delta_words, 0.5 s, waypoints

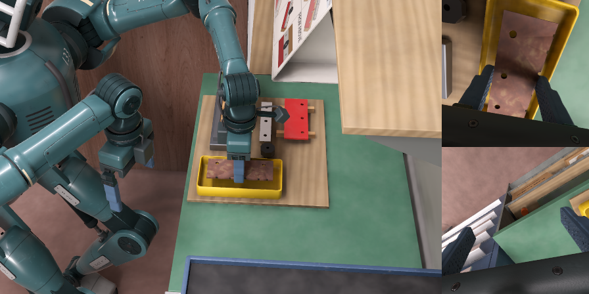R -177 887 826, 0 100 0, 41 0 91, 110. L 25 992 966, 0 100 0, -7 0 -100, 54. Base. Camera 1049, -1 69 72, 100 2 0

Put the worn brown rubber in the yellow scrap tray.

R right 0 L left 1 down 32 cw 1 close 10 B500500500
